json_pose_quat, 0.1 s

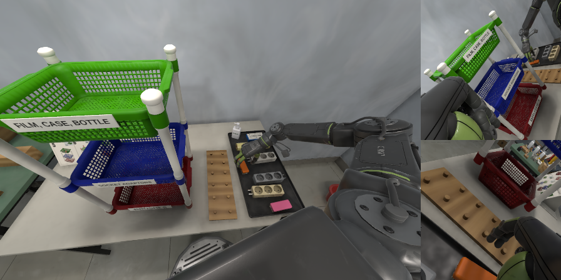R 391 -345 79, 1 12 -99, 15 98 12, 70, tips 15 4 124, 24 89 125, 6 89 125, -10 41 66, -21 39 60. L 197 423 500, 15 -27 -95, -48 82 -30, 0, tips 21 -44 80, 17 -48 124, 6 -44 74, -10 -40 66, -22 -39 59. Base. Head -22 48. Camera 93 -29 691, 62 -25 -74, -38 -93 0
{"right": {"position": [0.391, -0.345, 0.079], "rotation": [0.001, 0.078, 0.995, 0.059], "gripper": 0.070, "thumb": [0.015, 0.004, 0.124], "index": [0.024, 0.089, 0.125], "middle": [0.006, 0.089, 0.125], "ring": [-0.010, 0.041, 0.066], "little": [-0.021, 0.039, 0.060]}, "left": {"position": [0.197, 0.423, 0.500], "rotation": [0.036, -0.256, 0.954, -0.150], "gripper": 0.000, "thumb": [0.021, -0.044, 0.080], "index": [0.017, -0.048, 0.124], "middle": [0.006, -0.044, 0.074], "ring": [-0.010, -0.040, 0.066], "little": [-0.022, -0.039, 0.059]}, "base": [0.000, 0.000, 0.000], "head": [-0.385, 0.837]}

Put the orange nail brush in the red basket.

{"right": {"position": [0.392, -0.346, 0.078], "gripper": 0.071, "middle": [0.006, 0.090, 0.125]}, "left": {"position": [0.197, 0.422, 0.500], "thumb": [0.022, -0.045, 0.081], "index": [0.017, -0.048, 0.125], "little": [-0.022, -0.038, 0.060]}}
